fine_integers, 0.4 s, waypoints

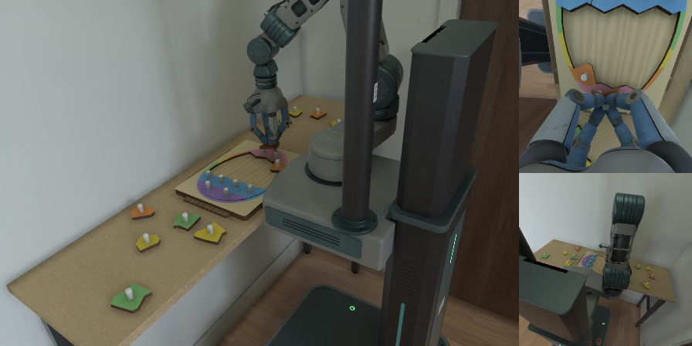R 329 -104 884, 0 -1 -100, 75 -66 1, 9, tips 0 -14 157, 15 0 157, 0 14 157, -13 0 157. Base. Camera -339 800 1454, 53 -67 -52, -81 -58 -8
32923,-10426,88414,28500,12914,-32,885,0,-1421,15672,1475,0,15698,0,1363,15667,-1301,0,15691,0,0,0

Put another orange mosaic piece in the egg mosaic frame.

32529,-6292,86033,28787,12508,-14,0,0,-712,15333,355,0,15147,0,258,15063,-197,0,15086,0,0,1
